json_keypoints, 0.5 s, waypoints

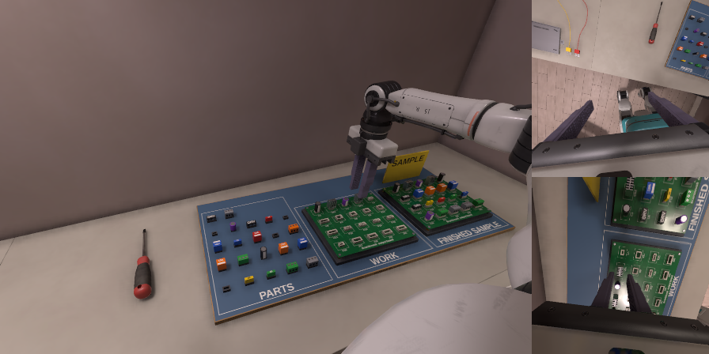R 384 -637 88, 0 0 -100, -91 41 0, 30. L 349 130 397, 0 0 -100, 0 -100 0, 128. Base. Head -42 34. Camera 135 -60 522, 61 -56 -57, -68 -74 0
{"right": {"points": [383.2, -637.3, 208.1, 406.2, -647.6, 88.1, 361.0, -627.1, 88.0]}, "left": {"points": [349.5, 129.9, 516.6, 349.4, 55.9, 396.6, 349.5, 203.9, 396.6]}, "base": [0.0, 0.0, 0.000], "head": [-0.741, 0.601]}

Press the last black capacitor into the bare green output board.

{"right": {"points": [414.6, -447.0, 209.6, 437.4, -457.2, 89.6, 392.1, -436.7, 89.6]}, "left": {"points": [349.4, 130.0, 516.5, 349.3, 55.9, 396.6, 349.4, 203.9, 396.5]}, "base": [0.1, 0.1, 0.001], "head": [-0.740, 0.601]}
